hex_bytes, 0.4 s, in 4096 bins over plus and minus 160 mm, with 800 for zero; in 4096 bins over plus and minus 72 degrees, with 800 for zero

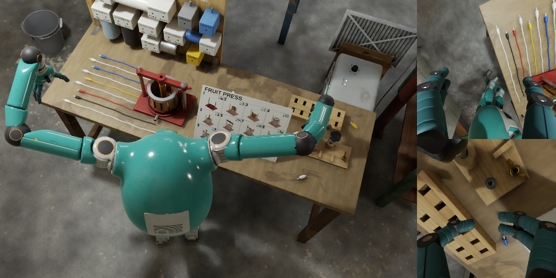R 544 1685 895, 2 100 3, -80 4 -61, 36, tips 0 -27 129, 12 26 130, -12 26 131. L -635 1456 939, 0 100 1, 72 -1 70, 126, tips 0 75 145, 12 -74 147, -12 -74 147. Base. Camera 1771, 2 90 44, 100 -3 0

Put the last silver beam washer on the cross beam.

A0187498780D81797EB69800800800800800800800800800800800800800800800000800800800800800800800800800800800800
